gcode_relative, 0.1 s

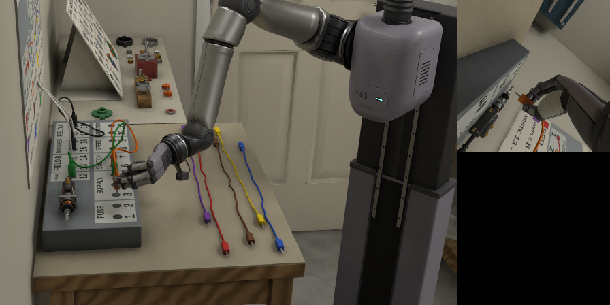R 654 -257 990, 73 -64 -24, 67 74 6, 8, tips 12 29 104, 19 49 105, 5 48 105, -8 36 47. Base. Camera 1588 753 1700, -71 -56 -42, -64 77 5

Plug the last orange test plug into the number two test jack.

G91 G1 X0.0 Y0.0 Z0.0 A0.0 B0.0 C0.0 S0.0
